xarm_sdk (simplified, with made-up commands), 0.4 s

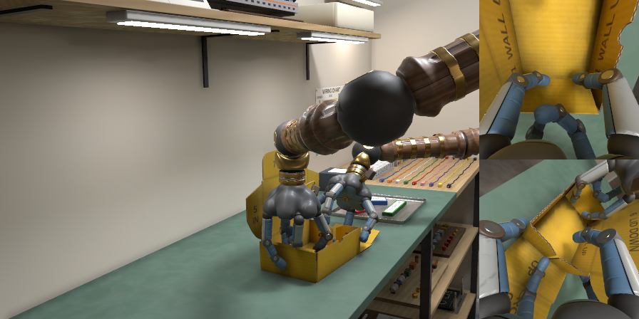R 697 -38 50, 7 77 -63, 100 -7 2, 148, tips 0 -88 178, 50 0 179, 0 80 179, -37 -7 179. L 708 180 40, 0 3 -100, -76 -65 -2, 52, tips 0 48 178, 40 2 181, -4 -24 180, 27 1 108. Base. Camera 201 1202 472, 52 -84 -17, -85 -53 -3
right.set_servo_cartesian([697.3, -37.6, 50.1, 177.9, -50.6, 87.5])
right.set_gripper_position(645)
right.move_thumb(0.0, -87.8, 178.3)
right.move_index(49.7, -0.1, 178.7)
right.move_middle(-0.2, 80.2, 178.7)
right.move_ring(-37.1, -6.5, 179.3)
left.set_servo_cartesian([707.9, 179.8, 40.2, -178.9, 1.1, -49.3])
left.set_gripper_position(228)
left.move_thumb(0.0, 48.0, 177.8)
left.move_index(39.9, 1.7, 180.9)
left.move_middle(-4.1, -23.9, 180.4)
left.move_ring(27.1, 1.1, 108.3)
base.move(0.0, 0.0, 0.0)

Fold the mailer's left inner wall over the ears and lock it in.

right.set_servo_cartesian([697.0, -37.6, 46.3, 177.6, -50.9, 87.7])
right.set_gripper_position(582)
right.move_thumb(0.0, -83.6, 178.8)
right.move_index(50.0, -0.3, 178.7)
right.move_middle(0.2, 74.0, 178.9)
right.move_ring(-48.0, -5.2, 181.9)
left.set_servo_cartesian([707.7, 180.7, 49.6, -179.6, 0.2, -49.3])
left.set_gripper_position(223)
left.move_thumb(0.0, 48.5, 177.9)
left.move_index(40.1, -2.7, 179.7)
left.move_middle(2.2, -23.1, 179.1)
left.move_ring(25.4, 0.5, 114.3)
base.move(-0.1, 0.1, 0.0)
